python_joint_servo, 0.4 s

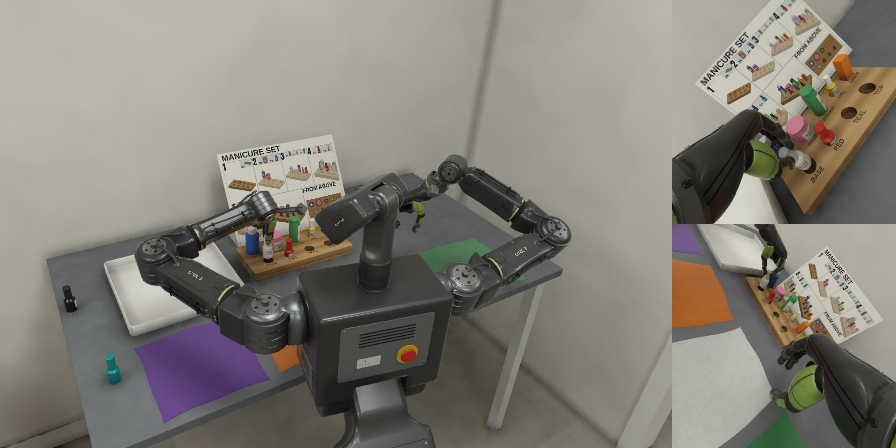R joints 108 76 -81 117 108 -75 0, 400 -263 180, -2 0 -100, 71 71 -1, 38, tips 15 20 124, 24 73 125, 6 73 125, -10 41 65, -21 39 59. L joints 93 41 -82 110 56 -75 62, 540 107 113, 15 -2 -99, -97 18 -15, 10, tips 14 -33 125, 24 -55 125, 6 -60 125, -10 -43 56, -22 -42 51. Torso joints 275. Base. Camera -775 376 967, 81 -29 -51, -31 -95 5
right.servo_j([1.883, 1.322, -1.411, 2.034, 1.878, -1.311, -0.009])
right.gripper.move(0.038)
right.move_thumb(0.015, 0.020, 0.124)
right.move_index(0.024, 0.073, 0.125)
right.move_middle(0.006, 0.073, 0.125)
right.move_ring(-0.010, 0.041, 0.065)
right.move_little(-0.021, 0.039, 0.059)
left.servo_j([1.621, 0.712, -1.439, 1.922, 0.972, -1.306, 1.076])
left.gripper.move(0.010)
left.move_thumb(0.014, -0.033, 0.125)
left.move_index(0.024, -0.055, 0.125)
left.move_middle(0.006, -0.060, 0.125)
left.move_ring(-0.010, -0.043, 0.056)
left.move_little(-0.022, -0.042, 0.051)
torso.move(0.275)
base.move(0.000, 0.000, 0.000)

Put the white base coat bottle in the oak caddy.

right.move_thumb(0.015, 0.019, 0.124)
left.servo_j([1.621, 0.708, -1.441, 1.918, 0.975, -1.312, 1.072])
left.gripper.move(0.000)
left.move_thumb(0.015, -0.047, 0.120)
left.move_index(0.022, -0.049, 0.122)
left.move_middle(0.006, -0.052, 0.122)
left.move_little(-0.022, -0.041, 0.051)
